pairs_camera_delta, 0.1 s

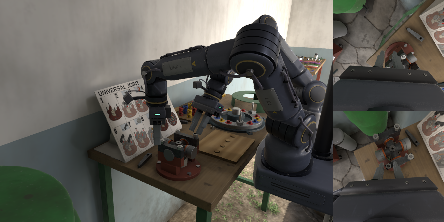R 108 68 938, -43 90 0, -59 -28 76, 27. L -32 92 839, 0 94 34, -9 -34 94, 24. Base. Camera 1375, 1 -94 -34

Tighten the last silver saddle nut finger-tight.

R: position x=+0 y=-33 z=+4 rotation rx=+0.0 ry=+0.0 rz=+0.1 | L: position x=+22 y=-11 z=+12 rotation rx=+0.1 ry=-12.9 rz=-4.6 | base forward=+0 left=+0 turn_left=+0.0
